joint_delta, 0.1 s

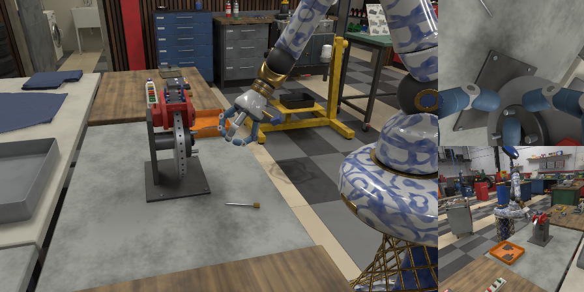R joints 40 20 -6 132 83 33 -119, 445 -209 934, 60 12 -79, 80 -5 60, 24, tips 0 -20 132, 17 10 133, -17 11 132. Torso joints 539. Base. Camera 654 540 1318, -21 -86 -46, -97 24 -1

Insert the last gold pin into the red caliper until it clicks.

R357508461493252408753498t500501500i499499500m501499500 B500500500
